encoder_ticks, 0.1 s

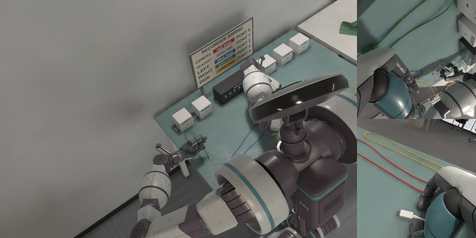R joints 50 0 36 52 -58 -111 147, 627 -516 4, -1 -30 -95, -99 -10 4, 12, tips 24 36 133, 26 81 135, 9 54 93. L joints 41 46 -62 87 141 -55 73, 559 57 144, -9 -90 42, 0 42 91, 11, tips 21 -36 153, 23 -80 155, 9 -54 93. Torso joints 553. Base. Camera -304 439 1560, 59 -20 -79, -53 -82 -19
2621,2044,2454,2638,1393,788,3721,12,24,36,133,26,81,135,9,54,93,2520,2572,1348,3039,3647,1422,2878,11,21,-36,153,23,-80,155,9,-54,93,553,0,0,2048

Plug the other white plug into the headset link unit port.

2622,2047,2456,2625,1396,797,3730,12,24,35,134,26,81,136,9,54,93,2520,2571,1348,3039,3647,1422,2878,11,21,-36,153,23,-80,155,9,-54,92,553,0,0,2048
